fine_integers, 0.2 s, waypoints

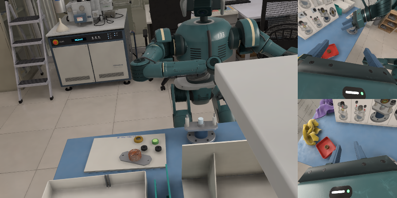R 568 17 124, 73 30 -62, 38 -93 -1, 40. L 463 206 205, 32 -83 -46, -94 -34 -4, 110. Camera 1476 -317 719, -88 0 -48, 6 99 -10
56764,1695,12431,-26249,-5065,-12739,4002,46335,20640,20496,18593,-13320,11591,11000

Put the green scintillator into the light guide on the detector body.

56198,-3761,13740,-26858,-3883,-12944,4002,46320,20609,20517,18604,-13324,11587,11000
